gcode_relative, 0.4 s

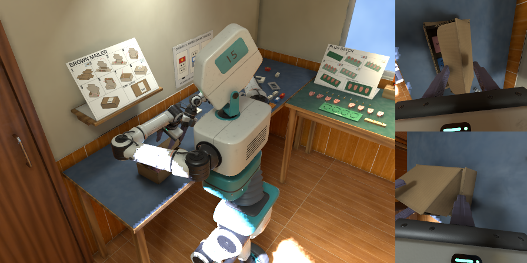R 446 -112 85, 11 56 -82, -2 -83 -56, 0. L 439 1 162, 42 -6 -90, 91 -1 42, 64. Base. Camera -486 932 1167, 49 -65 -58, -81 -58 -4

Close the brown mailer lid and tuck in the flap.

T2 G91 G1 X-12.9 Y0.5 Z-35.4 A0.0 B0.2 C0.0 S64.2
